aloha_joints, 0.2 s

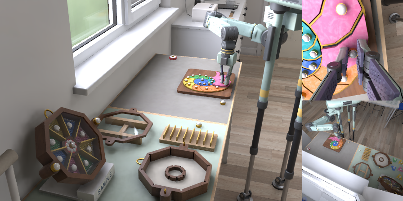R joints -24 96 -80 137 -78 93 -140, 210 324 51, 0 0 -100, -86 -51 0, 13. Torso joints 571. Base. Camera -1047 1415 756, 79 -42 -45, -47 -88 0
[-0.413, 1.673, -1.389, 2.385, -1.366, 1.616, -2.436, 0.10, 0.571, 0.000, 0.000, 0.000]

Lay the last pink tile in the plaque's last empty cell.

[-0.412, 1.666, -1.406, 2.390, -1.383, 1.608, -2.434, 0.00, 0.571, 0.000, 0.000, 0.000]
